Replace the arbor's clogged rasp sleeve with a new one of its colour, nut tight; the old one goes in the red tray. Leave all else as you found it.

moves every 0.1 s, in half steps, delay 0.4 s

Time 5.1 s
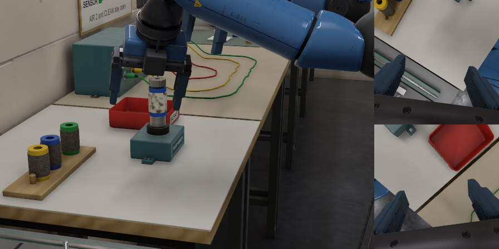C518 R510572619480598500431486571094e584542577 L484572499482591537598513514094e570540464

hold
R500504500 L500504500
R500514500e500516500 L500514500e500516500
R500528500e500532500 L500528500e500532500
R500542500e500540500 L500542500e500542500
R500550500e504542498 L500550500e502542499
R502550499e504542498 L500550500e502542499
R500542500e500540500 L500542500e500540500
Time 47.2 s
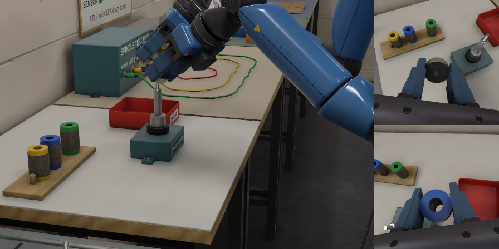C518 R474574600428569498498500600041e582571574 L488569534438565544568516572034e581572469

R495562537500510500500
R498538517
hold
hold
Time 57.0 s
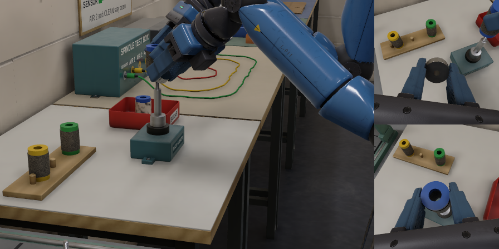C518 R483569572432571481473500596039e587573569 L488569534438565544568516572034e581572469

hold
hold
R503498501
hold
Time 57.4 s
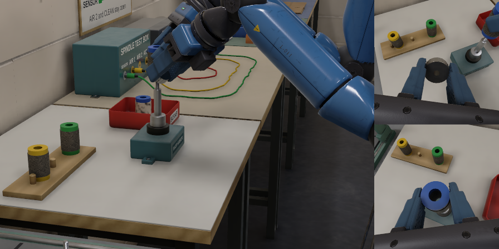C518 R484569572432571482474500597039e588573569 L488569534438565544568516572034e581572469

hold
hold
R502504499
R502510499
R501520497
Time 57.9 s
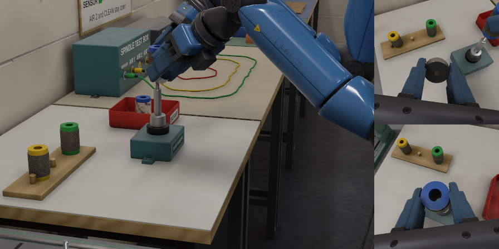C518 R484569572432571482474500597039e588573569 L488569534438565544568516572034e581572469

R499528498
R500530500
R501530502
R503534501
R503542501
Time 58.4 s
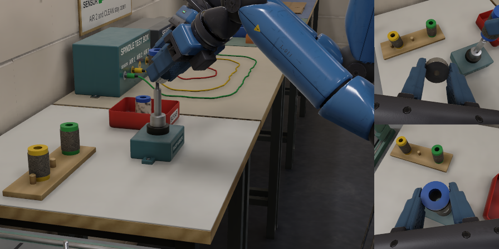C518 R484572572432571482474500597039e590573569 L488569534438565544568516572034e581572469

R503546501500500500500
R503548501
R503538501
R503526501
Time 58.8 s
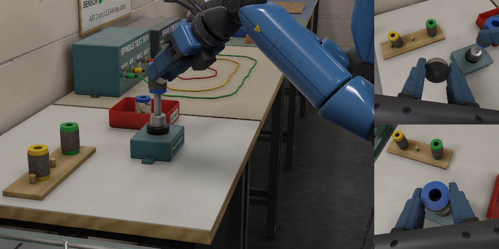C518 R484580572431571482474500597039e595574568 L488569534438565544568516572034e581572469

R502514499
hold
hold
R503500501499500498523
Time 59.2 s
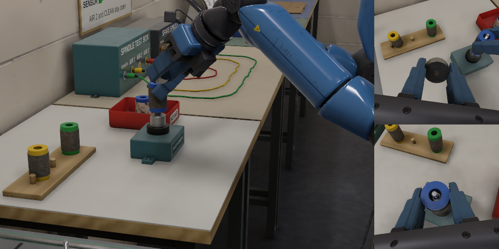C518 R484589572431570482474500597039e598574567 L488569534438565544568516572034e581572469

hold
hold
hold
hold
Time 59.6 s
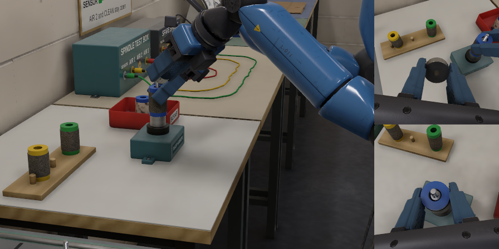C518 R484591572431570482474500597039e599574567 L488569534438565544568516572034e581572469

hold
hold
hold
R503496501 L500498504499502498500
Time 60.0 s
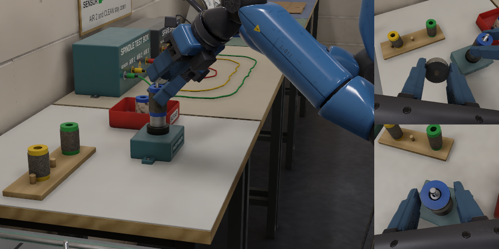C518 R484591572432571482474500597060e599574567 L488569534438565544568516572034e581572469

R510488501 L500498512495502496500
R522474506 L499500523491504489500
R539460513 L499500539488506482500
R555454525 L497498549483508477500
R565460540 L497498552480508477500
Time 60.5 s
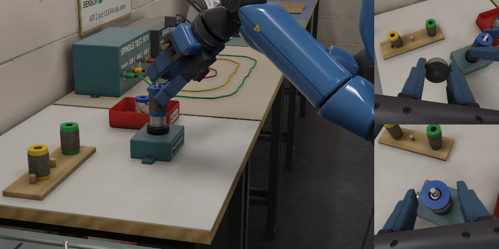C518 R484591572432571482474500597062e599574567 L488569534438565544568516572034e580572469

R572466547 L499500553479508475500
R575474553 L499502553479508475500
R570482553 L498504551479508475500
R560488547 L498506551479508475500
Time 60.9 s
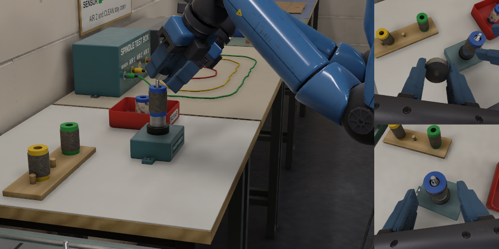C518 R492583575432571482474500597062e603574566 L487569542449576540573514567034e570568478

R543494533 L498508551479508478500
R519498514 L497510552479508478500
L498512551479506478500
R500500500 L497514549479506478500
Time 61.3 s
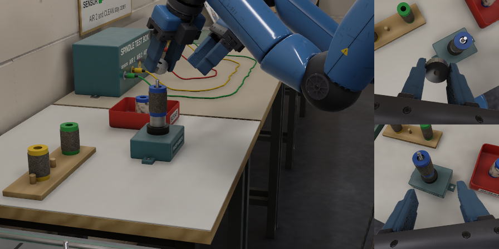C518 R510576588431570482474500597062e610573561 L487570555470591527580508560034e555556495

L498520542479506479500
L500524530481504483500
L502520517487502489500
hold
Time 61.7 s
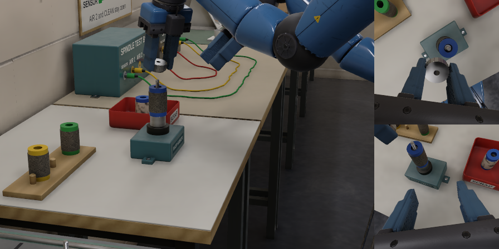C518 R513576590432571482474500597062e610573560 L486573565486598514583504555034e548545505

L500500500
L499498498500500500500
hold
hold
